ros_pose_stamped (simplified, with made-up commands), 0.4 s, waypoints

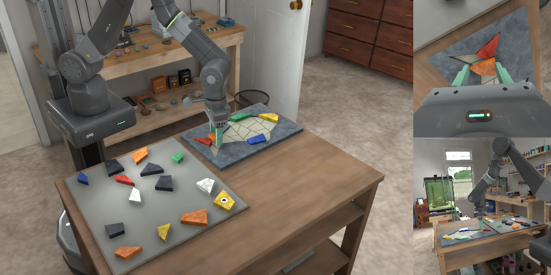R 538 223 42, 0 0 -100, -91 42 0, 60. Base. Camera 1300 -426 719, -65 52 -56, 64 77 -3
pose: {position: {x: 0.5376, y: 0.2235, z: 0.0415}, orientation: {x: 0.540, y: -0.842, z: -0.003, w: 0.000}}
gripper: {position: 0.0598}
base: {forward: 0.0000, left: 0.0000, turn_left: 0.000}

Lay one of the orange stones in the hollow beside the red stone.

pose: {position: {x: 0.5367, y: 0.2222, z: 0.0372}, orientation: {x: 0.540, y: -0.842, z: -0.003, w: 0.000}}
gripper: {position: 0.0499}
base: {forward: 0.0000, left: 0.0001, turn_left: 0.000}
